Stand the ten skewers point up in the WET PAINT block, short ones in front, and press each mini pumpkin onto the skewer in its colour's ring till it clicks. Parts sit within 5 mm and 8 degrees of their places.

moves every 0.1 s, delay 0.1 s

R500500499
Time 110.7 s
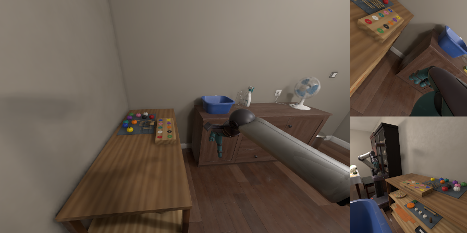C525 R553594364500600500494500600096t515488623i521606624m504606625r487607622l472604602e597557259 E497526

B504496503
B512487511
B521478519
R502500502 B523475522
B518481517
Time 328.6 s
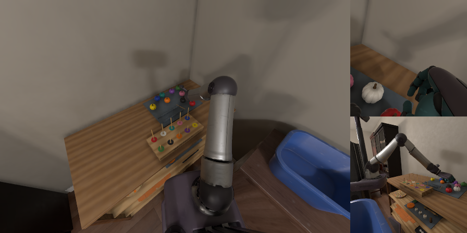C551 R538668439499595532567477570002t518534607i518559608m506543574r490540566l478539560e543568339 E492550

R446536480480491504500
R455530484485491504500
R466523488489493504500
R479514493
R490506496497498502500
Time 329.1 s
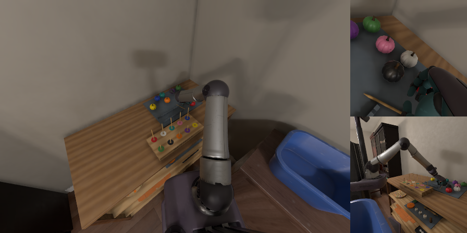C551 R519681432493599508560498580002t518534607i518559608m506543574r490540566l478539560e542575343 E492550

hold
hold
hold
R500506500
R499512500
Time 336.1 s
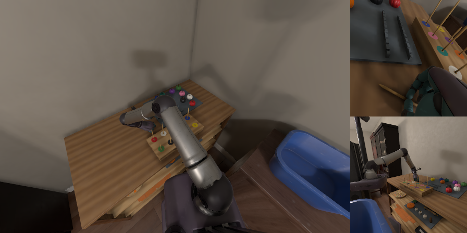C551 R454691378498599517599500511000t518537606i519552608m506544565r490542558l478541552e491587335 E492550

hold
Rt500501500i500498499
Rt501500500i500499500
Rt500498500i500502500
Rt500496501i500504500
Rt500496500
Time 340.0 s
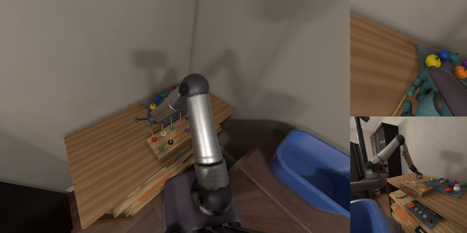C551 R453680383487599499463496593002t518535606i518559608m507544574r490540566l478539559e520561332 E492550

R500501505500465499500
R500501505500465499500
R499501505500465499500
R500501505500465499500
R500500505500464499500e500513510
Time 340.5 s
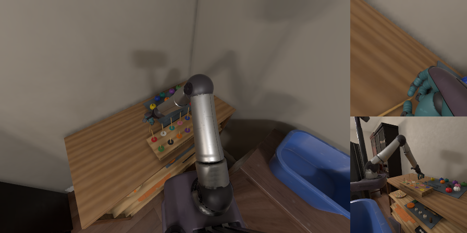C551 R452681385491599493424498565002t518535606i518559608m507544574r490540566l478539559e523564335 E492550

R500501505500464499500e498516511
R500501505500464499500e496519512
R500502505500465499500e495522513
R500501504500466499500e494523514
R501501504500468499500e493524513
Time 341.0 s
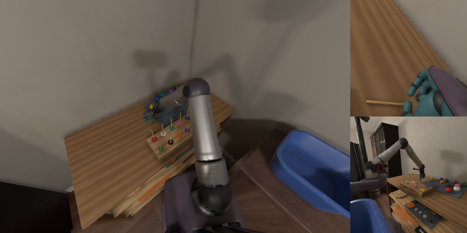C551 R452682387497600491402499521002t518535606i518559608m507544574r490540566l478539559e521571339 E492550

R501501504500471499500e492523512
R501503504499478500500
R500505504499485500500
R500505503500492500500
R500503502500496500500
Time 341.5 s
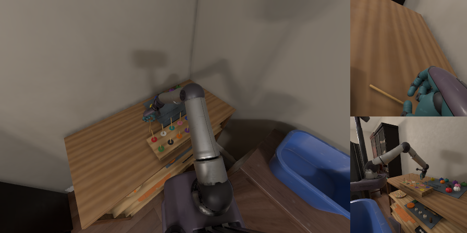C551 R452684389501599490400500491002t518535606i518559608m507544574r490540566l478539559e519579343 E492550

hold
R501499500
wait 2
R501505499
R501511498500501500500
R501515497
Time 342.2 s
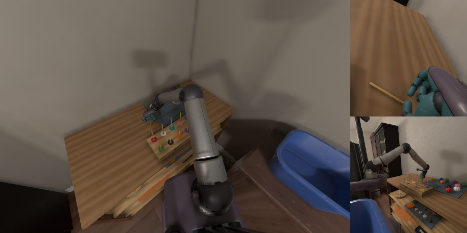C551 R452685389501599490400500490002t518535606i518559608m507544574r490540566l478539559e519580344 E492550

R501515497
R501513498
R501511498
R501507499
hold
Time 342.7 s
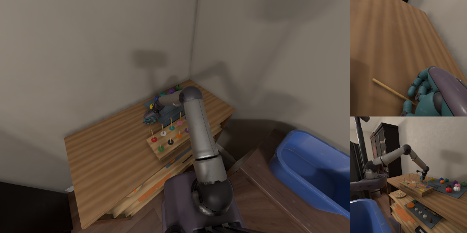C551 R452691389501599490400500491002t518535606i518559608m507544574r490540566l478539559e519583345 E492550

hold
R501500499t500504500i501496500
hold
Ri501496500
Rt500502501i500496501
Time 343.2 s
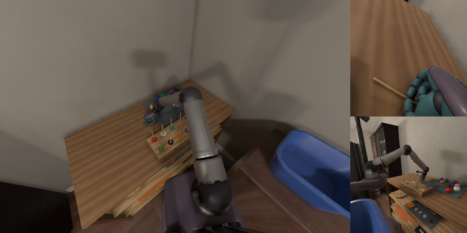C551 R452691389501599490400500491000t518538606i519555607m507544574r490540566l478539559e519584345 E492550

Ri500496501
Rt500497500i499500500
Rt500500498i500498498r500500499
Rt500502498i500497498m500500497r500500497l501501497
hold
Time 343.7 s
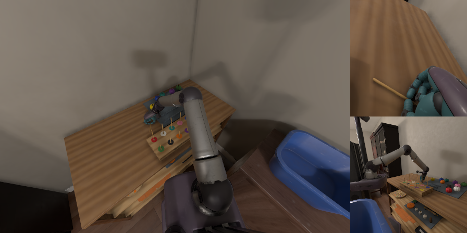C551 R452691389501599489400500491000t518537605i519553607m507544573r490540565l478539559e519584345 E492550

R501497499m500500497r500500497
R501494499t500503499m500500497r500500497l500500498
R501489499i501497499m500500497l500500498
R501484499m500500497r500500497l500501498
R501481499i501496498m500500497l501501498
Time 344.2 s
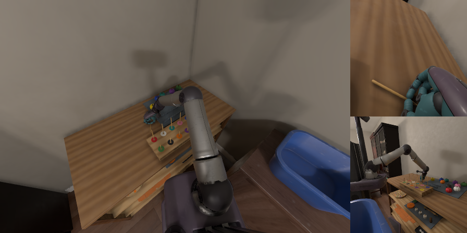C551 R452689389501599490400500491000t517538606i519553608m507544568r490540561l479540555e519582345 E492550

R501481499
R501485500t500504499m500500497r500501498l500501498
hold
hold
Rr500501499
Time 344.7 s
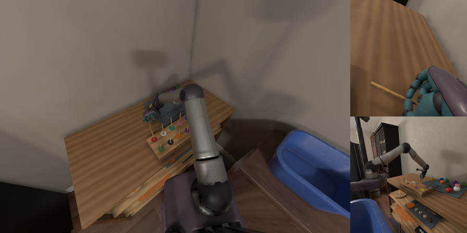C551 R452684389501599490400500491000t517538606i519553608m507544564r490541558l478541552e519579343 E492550

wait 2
Re504503502
Re514507506
R501500499e524512509
Re530516511
Re533520512
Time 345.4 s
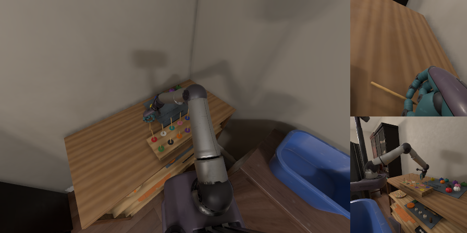C551 R452684389501599489400500491000t517538606i519553608m507544564r490542557l478541552e525581346 E492550

Re532521511
Re531524511
Re530527510
Re529529509
Re527531508
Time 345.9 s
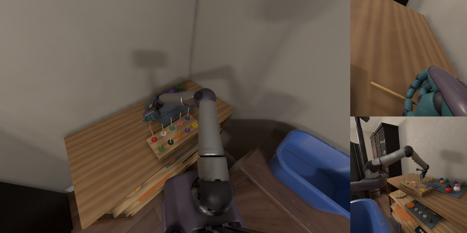C551 R452684389501599489400500491000t517538606i519553608m507544564r490542557l478541552e537591350 E492550

Re525533507
Re524536506
Re519530504
hold
hold
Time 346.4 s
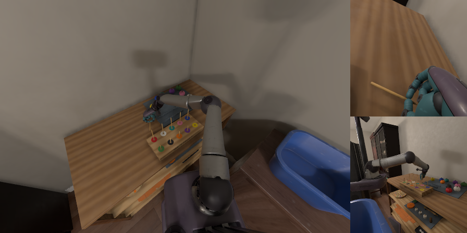C551 R452684389501599490400500491000t517538606i519553608m507544564r490542557l478541552e546602352 E492550

hold
hold
Rt501503498m500501500r499501500
hold
R502496499499502500500
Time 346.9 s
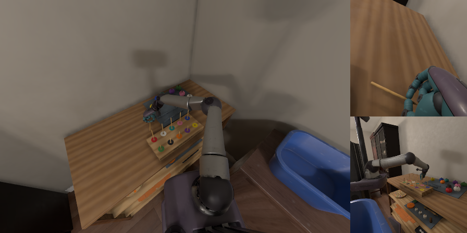C551 R452684389501599490400500491000t518538606i519553608m507545564r490542557l478541552e546603352 E492550

R505490497496504499500
R510481495492508498500
R515470493487512496500
R520459491482516494500
R523449489478520493500
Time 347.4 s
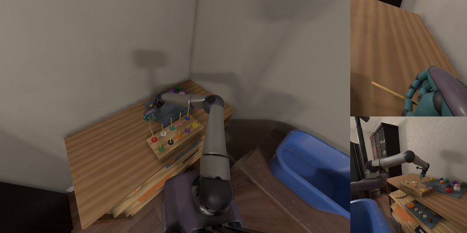C551 R456676387503597478400503502000t518538606i519553608m507545564r489542557l478541552e549597350 E492550

R526444488475523492500e515467487
R528442487473525491500
R528442487472526490500
R528444488472527490500
R527447489472527490500
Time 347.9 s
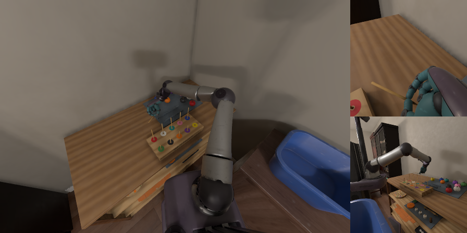C551 R466653381500583444407521531000t518538606i519553608m507545564r489542557l478541552e554582344 E492550

R526450490472527490500
R525452490471526489500
R524454491471526489500
R524457492472526489500e509481486
R524459493472526489500e510483486
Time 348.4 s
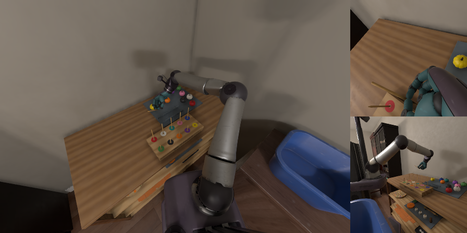C551 R475633376485557419428550549000t518538606i519553608m507545564r489542557l478541552e558572338 E492550

R524462494472526488500
R523466495472526488500
R523468496472525488500
R522472497472525488500
R523474498471525488500
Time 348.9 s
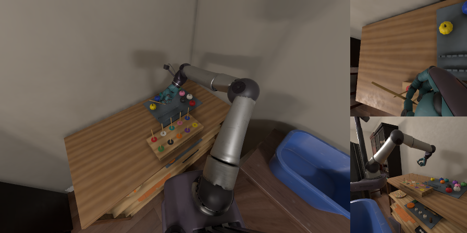C551 R483619374461529412456578545000t518538606i519553608m507545564r489542557l478541552e562565332 E492550

R523477499471525488500
R523480499471525488500
R523483500471524488500
R523485500471524488500
R524488500471523488500e509495491
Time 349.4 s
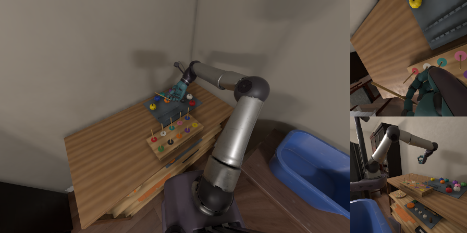C551 R491610375435504424483596520000t518538606i519553608m507545564r489542557l478541552e564560327 E492550

R525492501470523488500
R525496501470523489500
R525499502469523489500
R525502501469522489500
R526505501469522489500
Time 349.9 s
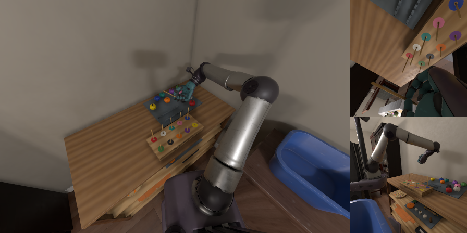C551 R500608377414490451499598481000t518538606i519553608m507545564r489542557l478541552e568558323 E492550

R527509501469521489500
R527512501468521489500
R528516501468521490500
R529520501467521491500
R529524500467520491500
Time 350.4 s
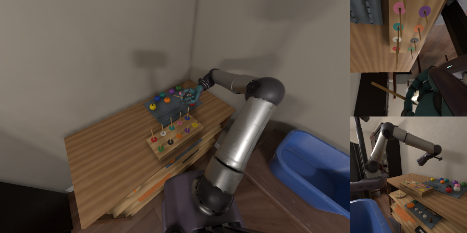C551 R510613379402489483501581441000t518538606i519553608m507545564r489542557l478541552e570558321 E492550

R530528499467519492500
R530532498467519492500e514513504
R531537498466519493500
R532542497465518493500
R531546497466517494500
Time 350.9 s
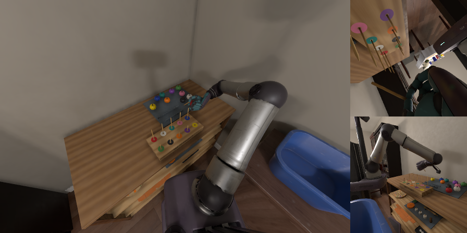C551 R522626380401499513488546412000t518538606i519553608m507545564r489542557l478541552e575563323 E492550

R529548496467516495500
R527548495471514496500
R523543495475512497500
R519538496480509497500
R514531497484507498500
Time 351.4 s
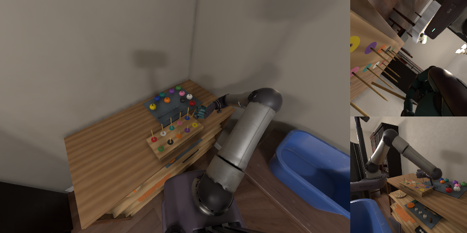C551 R533645380405513529473510404000t518538606i519553608m507545564r489542557l478541552e580573327 E492550

R511526497488506499500
R509523497490505499500
R507518497492504499500
R504511498
hold
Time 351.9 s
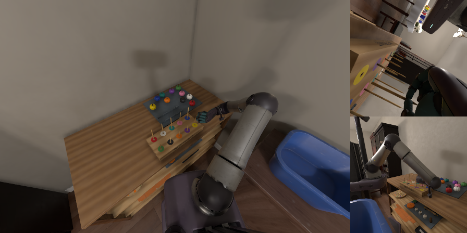C551 R537654379407519532466496406000t518538606i519553608m507545564r489542557l478541552e582578329 E492550

R500501499
R500500499
hold
hold
hold
R499499499
R498499499
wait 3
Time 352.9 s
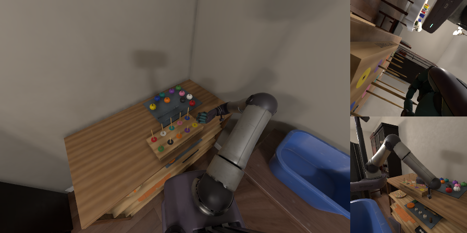C551 R536655379407519533466496406000t518538606i519553608m507545564r489542557l478541552e582579329 E492550

R499502498500500498500
R499504497500499496500
R499506497501499494500
R499506497501499493500
R500506498
R500506498
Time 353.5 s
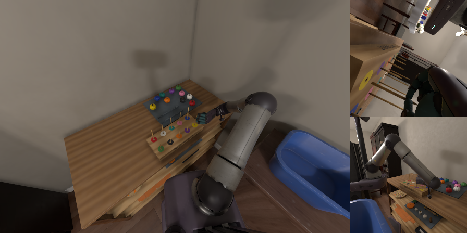C551 R536657378408525532467499406000t518538606i519553608m507545564r489542557l478541552e581577330 E492550

R500504498500500498500
hold
hold
hold
R500500500
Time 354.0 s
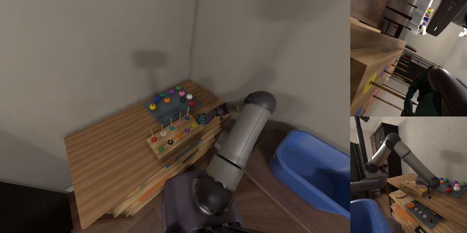C551 R536659378409527532467500406000t518538606i519553608m507545564r489542557l478541552e581577330 E492550

hold
hold
R500500500
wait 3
R500501499
R500502499
R500503499
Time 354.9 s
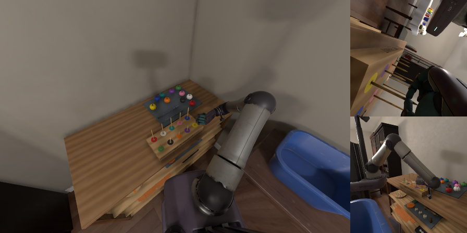C551 R536659379409527532467499406000t518538606i519553608m507545564r489542557l478541552e581578330 E492550

hold
hold
hold
hold
R499505498
R498510498e503507502
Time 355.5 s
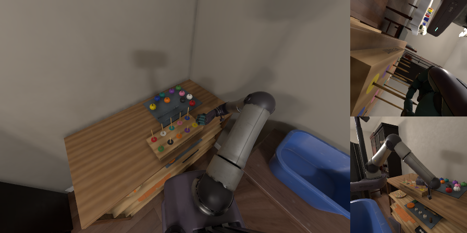C551 R537660379409527532467500406000t518538606i519553608m507545564r489542557l478541552e581578330 E492550

R498514498e505511503
R499515499501500500500
R500515499
R500515499
R500511499
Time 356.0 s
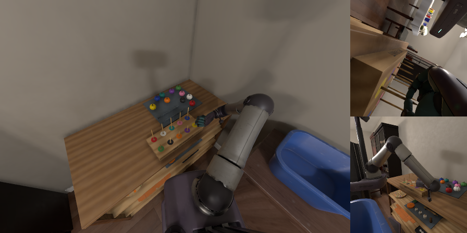C551 R536665378409527532467500406000t518538606i519553608m507545564r489542557l478541552e582582332 E492550

hold
hold
hold
hold
Rt500502500i500498499
Rt499500500i500499500
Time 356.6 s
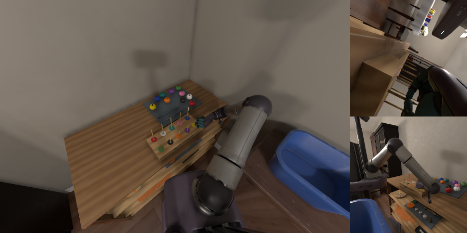C551 R536668378409527532467500406000t518538606i519553608m507545564r489542557l478541552e582584332 E492550

Rt500498500i500502500
Rt500495500i500505500
Rt500492501i499510499m500499502r500500502l500500502
Rt500495500i499508500m500499505r500500503l500499504
Rt500498500i499505500m500500506r500500504
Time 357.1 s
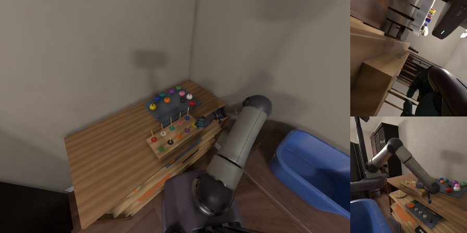C551 R536668378409527532467500406005t518532607i519560608m507544565r490542559l478541553e582584332 E492550

Rm499500506r500498506l501498504
Rm499500505r501498504
Rr500499503l501499503
Rm500500502r500500502
hold
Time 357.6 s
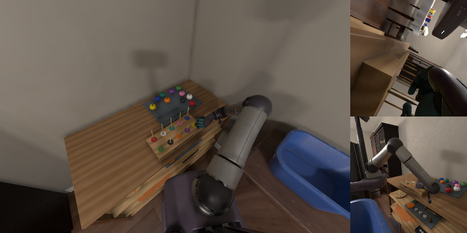C551 R536668378409527532467500406007t518531606i518563608m506544574r490540566l479539559e582584332 E492550

hold
R506499497501498496500
R512499494502496491500
R519499493505493485500
R524499492507491479500t500494500i499506500
R530500495510488474500t498484503i497517502
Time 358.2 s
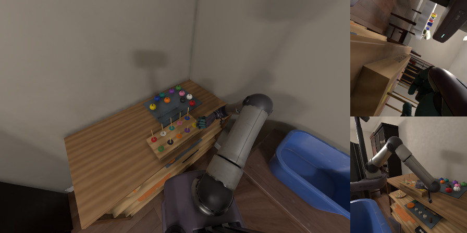C551 R540668377411535529471506404007t518531606i518563608m506544574r490540566l479539559e580579331 E492550

R534501498513486470500t498483511i497524515
R539502503515484468500t498477517i498527517
R541501508517482467500t500479514
R543500515518481468500
R544497521519480469500t499493501i500501500
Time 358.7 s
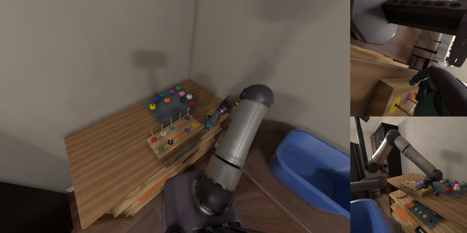C551 R555670377426564522499531405055t516501624i515597625m506544574r490540566l479539559e570567329 E492550

R544494527521479470500
R542491533522478471500i500501500e480483496
R540487538523477473500t500499500
R536484544523476474500
R532481548523475475500
